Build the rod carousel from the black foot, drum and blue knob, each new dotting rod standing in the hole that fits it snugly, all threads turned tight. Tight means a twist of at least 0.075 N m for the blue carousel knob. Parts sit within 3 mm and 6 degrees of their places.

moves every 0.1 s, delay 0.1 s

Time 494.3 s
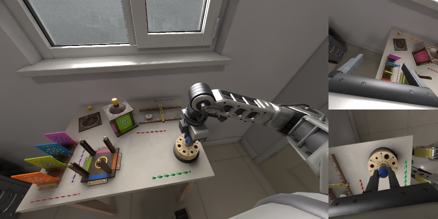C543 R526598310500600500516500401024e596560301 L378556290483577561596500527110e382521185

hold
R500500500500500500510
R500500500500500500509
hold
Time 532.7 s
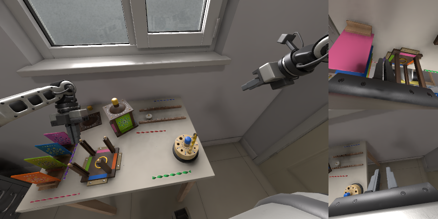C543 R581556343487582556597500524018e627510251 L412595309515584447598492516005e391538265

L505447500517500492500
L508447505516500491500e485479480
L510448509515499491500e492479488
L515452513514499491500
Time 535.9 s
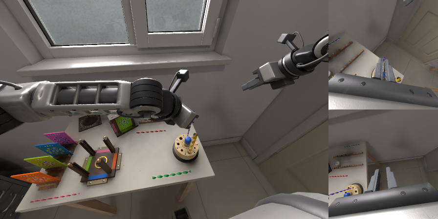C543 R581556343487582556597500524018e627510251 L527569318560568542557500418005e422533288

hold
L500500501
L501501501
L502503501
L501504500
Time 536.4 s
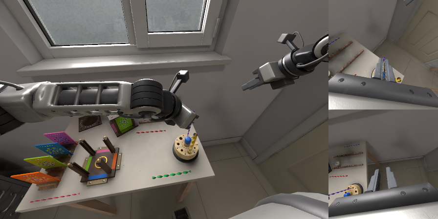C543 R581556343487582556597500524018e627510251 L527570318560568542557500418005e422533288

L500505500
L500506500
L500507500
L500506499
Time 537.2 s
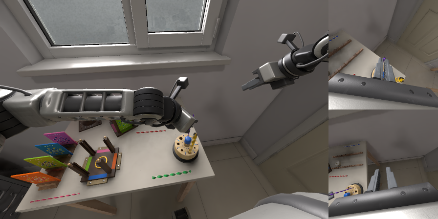C543 R581556343487582556597500524018e627510251 L527575318560567542557500418005e422536288

L500507500
L500507500
L500507500
L500507500
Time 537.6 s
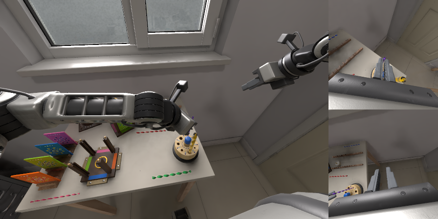C543 R581556343487582556597500524018e627510251 L527577318560567542557501418005e422538288

L500507500
L500507500
L500507501
L500507500
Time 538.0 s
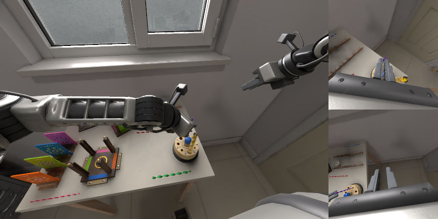C543 R581556343487582556597500524018e627510251 L527579318560567542557500418005e422539288

L500505500
hold
L500500501
hold
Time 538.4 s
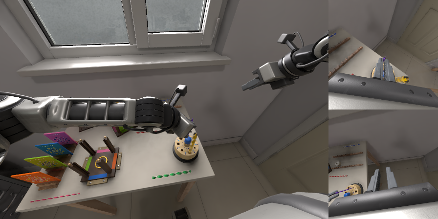C543 R581556343487582556597500524018e627510251 L527579318561567543557500418005e422540288

hold
hold
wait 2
L500501500500500500510
L500501500500500500508
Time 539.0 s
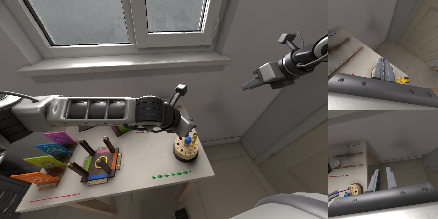C543 R581556343487582556597500524018e627510251 L527579318560568542557500418014e422539288

L500500500
hold
L497496498
L492490494
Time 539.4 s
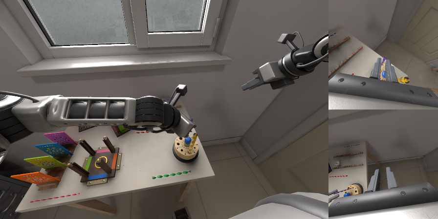C543 R581556343487582556597500524018e627510251 L527579318560568542557500418013e422539287

L486481490
L481471488
L480464486
L481461486
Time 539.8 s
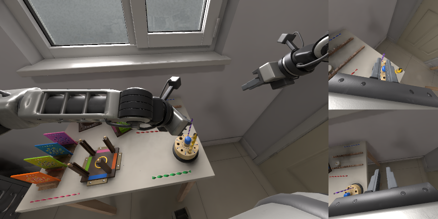C543 R581556343487582556597500524018e627510251 L520568313560567542557500418013e415532285

L483464488
L487470491
L492480495494493496500
L497491498482480488500
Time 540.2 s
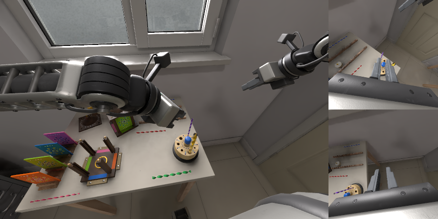C543 R581556343487582556597500524018e627510251 L514555309560568543560497420013e409524281

L499498500472470481500
L500500500469466479500
L500500500469465478500
L501500500469465478500
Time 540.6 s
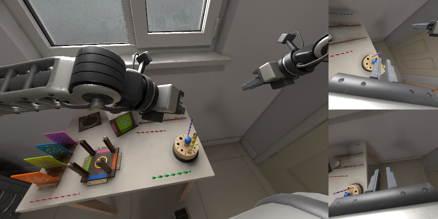C543 R581556343487582556597500524018e627510251 L514554309560568542580450467013e410531282

L500501500468465478500
L500500500468465478500
L500500500469465478500
L501500500469465478500
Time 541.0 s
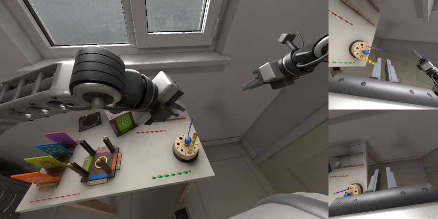C543 R581556343487582556597500524018e627510251 L514554309561568542558426535013e412539283

L501500500469465479500
L500500501469465479500
L500500501469464478500
L500500500468464478500
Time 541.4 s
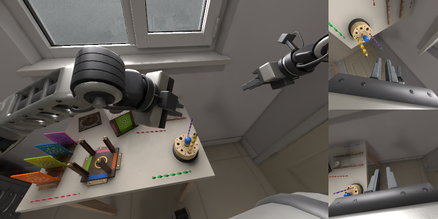C543 R581556343487582556597500524018e627510251 L514554309561568542505444583013e415547283

L500500499469465478500
L500500500469465478500
L499506497474473483500
L498518491485488494500
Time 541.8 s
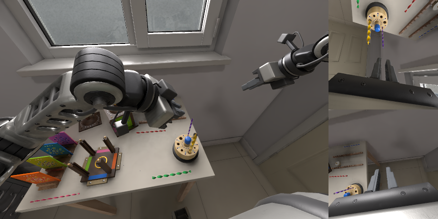C543 R581556343487582556597500524018e627510251 L514555308561568541452490587013e419556282

L497531484493501503500
L496542479496508507500
L495548476496510509513
L494551474495511509500
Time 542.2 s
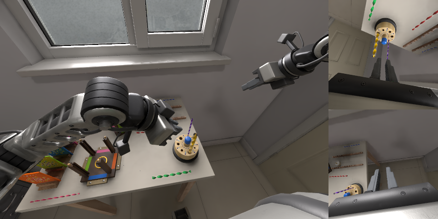C543 R581556343487582556597500524018e627510251 L512572300558576531459494591013e416562277

L493553474494511509500
L493553475494511509500
L494550477495510509500
L495546481495510509500
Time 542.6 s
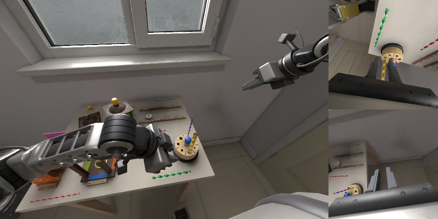C543 R581556343487582556597500524018e627510251 L509594289551585516474497597026e413569271

L496538487496509508500
L497529493497507506500
L499518497498504504500
L500508499
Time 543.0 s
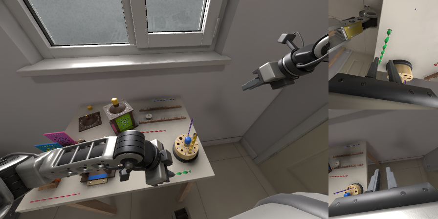C543 R581556343487582556597500524018e627510251 L508607286544589507484500599026e414572270

hold
hold
hold
L498504499
L497509498
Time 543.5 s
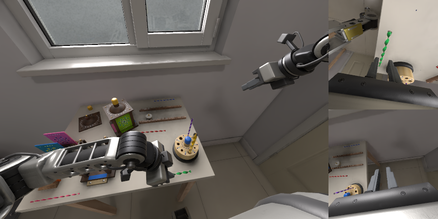C543 R581556343487582556597500524018e627510251 L508608285544590507484500599026e414572270

L497513497
L498514498
L498513499
L499511499
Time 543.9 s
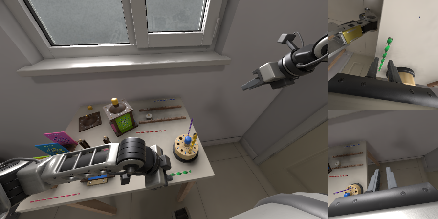C543 R581556343487582556597500524018e627510251 L507614284544590507484500599026e413574267

L500508500
L500506500
hold
hold
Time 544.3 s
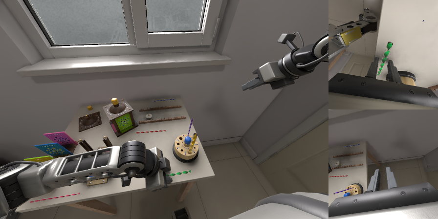C543 R581556343487582556597500524018e627510251 L507616284544590507484500599026e413575266

L500501500500500500474
hold
hold
hold
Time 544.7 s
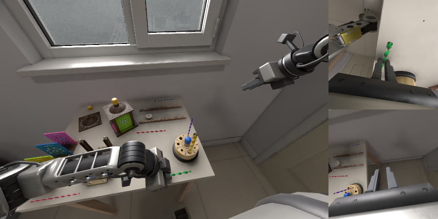C543 R581556343487582556597500524018e627510251 L507616284544590507484500599009e413575266

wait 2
L500492501500501500500
L500483502501502501500
L501476503504505501500
L502475503506508501500
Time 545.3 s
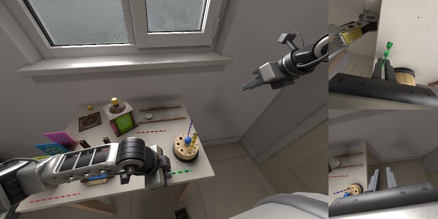C543 R581556343487582556597500524018e627510251 L507610285543590508488497599009e413573269

L503476505508512501500
L503477506509514501500
L503477507510515502500
L503478507510516502500
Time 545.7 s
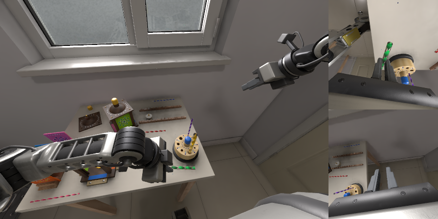C543 R581556343487582556597500524018e627510251 L508600287543590511507484598009e414566274

L504479508511516502500
L504479508511516502500
L503479507511516502500
L503479507511516501500
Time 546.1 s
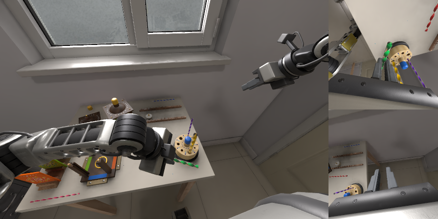C543 R581556343487582556597500524018e627510251 L510591291543589515531470590009e415558279

L504479507510516501500
L504478507510516502500
L504478508511516502500
L503479508511516502500
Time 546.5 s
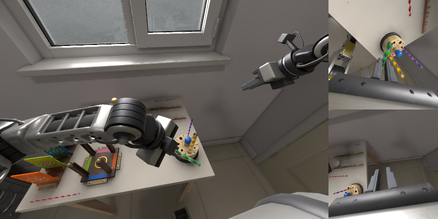C543 R581556343487582556597500524018e627510251 L511581294545587518552458574009e416551282

L503479507511516502500
L504478507511516502500
L504478507511516501500
L504479507511515501500
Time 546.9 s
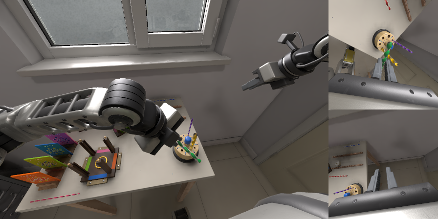C543 R581556343487582556597500524018e627510251 L513572297548585521569449552009e417544284

L505480508511515501500
L507481508511515501500
L509483509511515500500
L512486511512515499500
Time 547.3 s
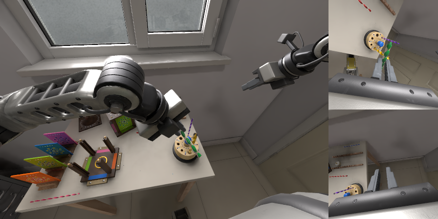C543 R581556343487582556597500524018e627510251 L515564300552582524578443526009e418539286

L516490513513514497500
L520492513514513496500
L521494514514513495500
L521493514513513495500
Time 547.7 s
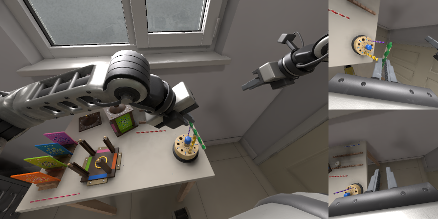C543 R581556343487582556597500524018e627510251 L523560306561574528578437498009e420539287

L520493514513513495500
L520493513513513495500
L521493513514513495500
L521493513514513495500
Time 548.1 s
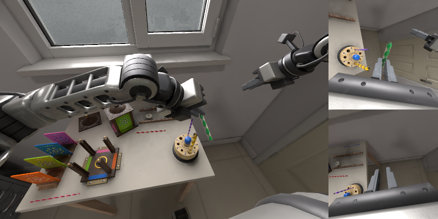C543 R581556343487582556597500524018e627510251 L532557312571564529570435471009e424541288

L519495512514513496500
L516497511514513497500
L511501507514512498500
L505505504515511499500
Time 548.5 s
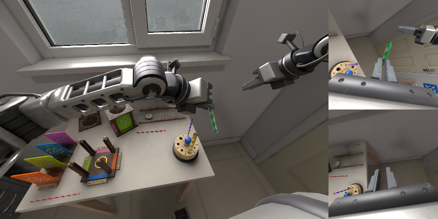C543 R581556343487582556597500524018e627510251 L539556316579555526559441445009e427543288

L497512499516509501500
L491517496517508503500
L489520494517508504500
L489521495517507504500
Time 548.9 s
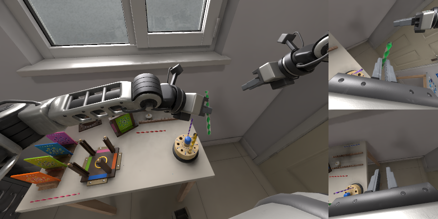C543 R581556343487582556597500524018e627510251 L537563315581551529552459425009e422546286

L492521496517507504500
L495521497517507504500
L497522499517507504500
L499521500516507504500
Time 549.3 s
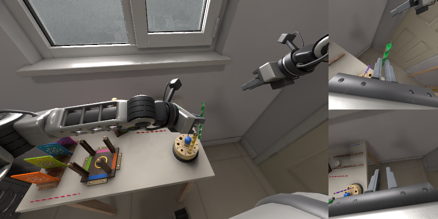C543 R581556343487582556597500524018e627510251 L534572314582547533545482413009e418550283

L500520500514506503500
L500518501511504502500
L500515501506502502500
L500511500503501501500
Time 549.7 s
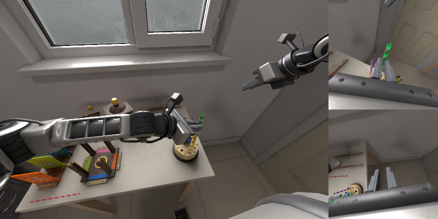C543 R581556343487582556597500524018e627510251 L534580314582545535540499408009e418555282

L500506499
hold
hold
L500500500
hold
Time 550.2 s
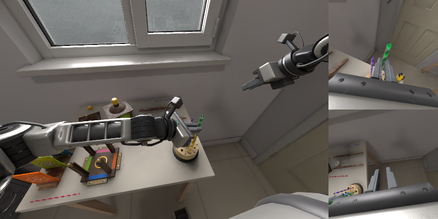C543 R581556343487582556597500524018e627510251 L534581314582545535539500408009e418556281

L500501501
L500502501
L500504501
L500505500
L500506500
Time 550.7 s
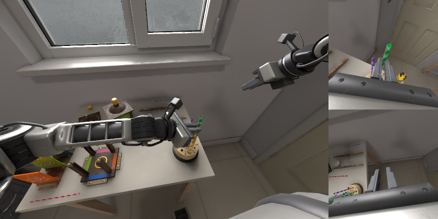C543 R581556343487582556597500524018e627510251 L534583314582545535539500408009e418556281

L500506500
L500507500
L500507500
L500507500
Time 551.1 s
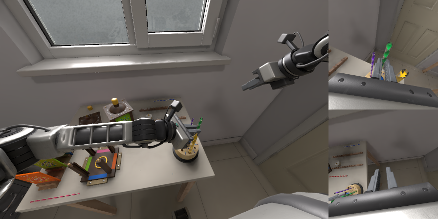C543 R581556343487582556597500524018e627510251 L534585314582544535539500408009e418558280

L500507501
L500508501
L500508500
L500508500
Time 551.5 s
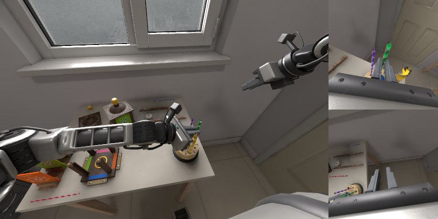C543 R581556343487582556597500524018e627510251 L534587314583544535539500408009e418559280

L500508501
L500508501
L500508500
L500508500
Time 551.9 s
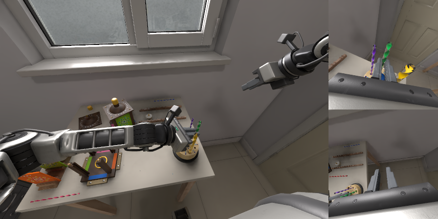C543 R581556343487582556597500524018e627510251 L534589314583544535539500408009e418561279

L500509501
L500509501
L500500500
hold
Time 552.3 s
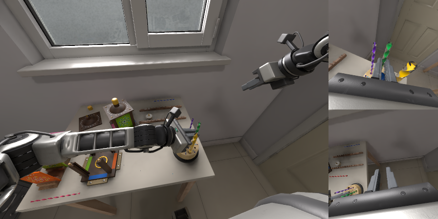C543 R581556343487582556597500524018e627510251 L534590314583544535539500408009e418562279

hold
hold
hold
hold
L500500501500500500510
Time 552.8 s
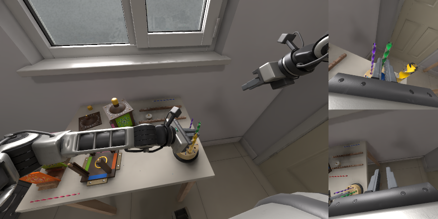C543 R581556343487582556597500524018e627510251 L534590314582545535539500408009e418561279

L500500501500500500506
hold
hold
L497499498
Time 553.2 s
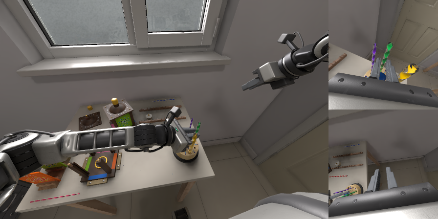C543 R581556343487582556597500524018e627510251 L534590314582545535539500408015e418561279

L490495495
L482491494499499500500
L476489493496497499500
L473490493492495499500
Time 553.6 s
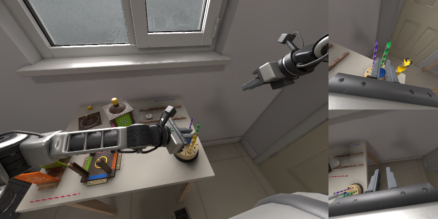C543 R581556343487582556597500524018e627510251 L527587312582545536541497409015e412559277

L472492494489494498500
L472493496487492497504
L473494498485490497500
L473495498484490497500
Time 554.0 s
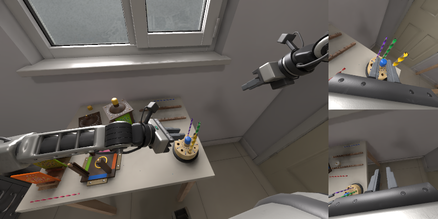C543 R581556343487582556597500524018e627510251 L515584310579549536551479417019e402556271

L473495498484490497500
L473495498484490496500
L473495498484490496500
L473496498483490497500
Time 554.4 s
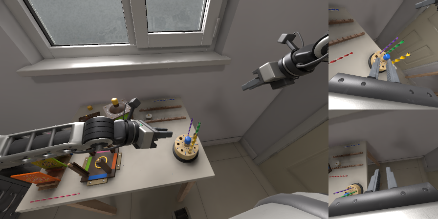C543 R581556343487582556597500524018e627510251 L504582309577553536561458433019e394552264

L473496498483490497500
L474495497484490497500
L473495497484490497500
L473495497484490497500
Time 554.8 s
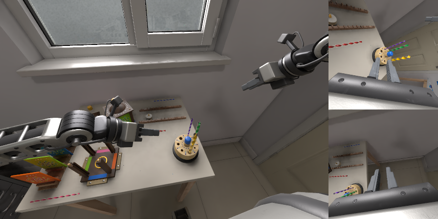C543 R581556343487582556597500524018e627510251 L492580308574559533567441455019e387547257

L472494497484490497500
L471494494484489497500
L467492491485489497500
L463489487485489497500
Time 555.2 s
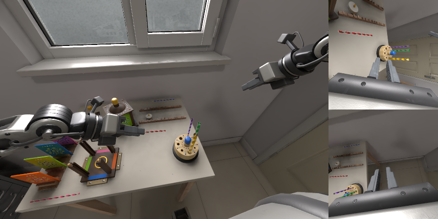C543 R581556343487582556597500524018e627510251 L479577305572563531569430482019e380543247

L459486483485489498500
L457484479485488498500
L456484477485488498500
L455484477485488499500
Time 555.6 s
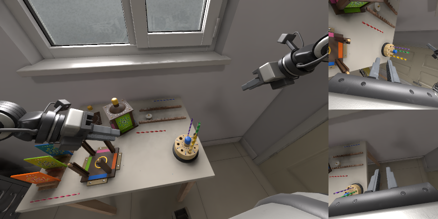C543 R581556343487582556597500524018e627510251 L461570296569567529567427510019e374536227

L454483477485488499500
L455483477484488498500
L455484477484488498500
L455487478485488498500
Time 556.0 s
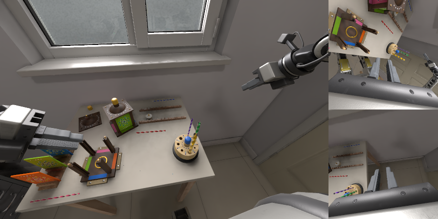C543 R581556343487582556597500524018e627510251 L441563286565571526561430538019e374531208

L458492479485488498500
L462501481485488498500
L466512485485487498500
L470520487485487498500e504499484
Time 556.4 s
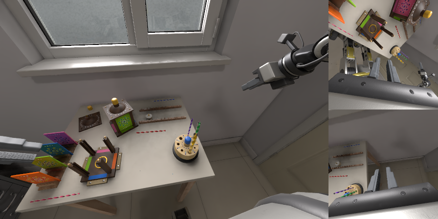C543 R581556343487582556597500524018e627510251 L425563278564574522549439563019e377528196

L473527488486487497500e504500489
L475530489486487497500e503500492
L476532490486487497500
L476532490486487497500
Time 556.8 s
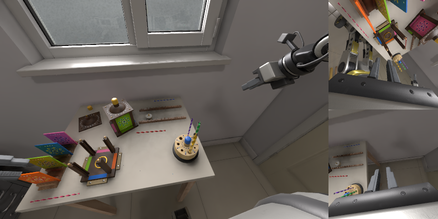C543 R581556343487582556597500524018e627510251 L413577273564575518530455584019e378527191

L476531490486487497500
L476531490486487497500
L476531490486488497500
L477531490485488497500
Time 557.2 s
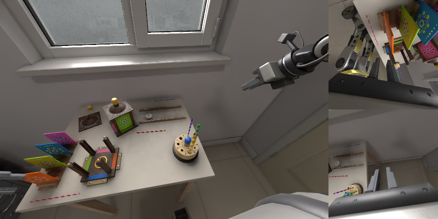C543 R581556343487582556597500524018e627510251 L404588269564575515513470594019e378527192

L479531491485487497500
L483530493486487497500
L488527494488488497500
L493524496489490497500
